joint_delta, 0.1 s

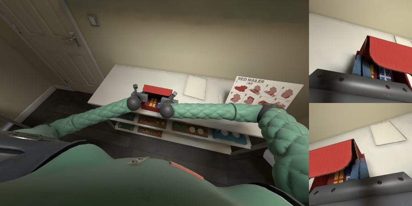R joints 60 30 -99 126 -5 -99 100, 625 2 152, 86 -5 -50, -7 -100 -2, 2. L joints 14 50 -46 133 -10 -69 67, 632 214 152, 87 -2 -50, -1 -100 1, 2. Torso joints 770. Base. Head 12 54. Camera 131 18 759, 57 12 -81, 21 -98 0

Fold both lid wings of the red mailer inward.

R481485437475340469536498 L424489503476294581588498 T501 B500500500 E500499
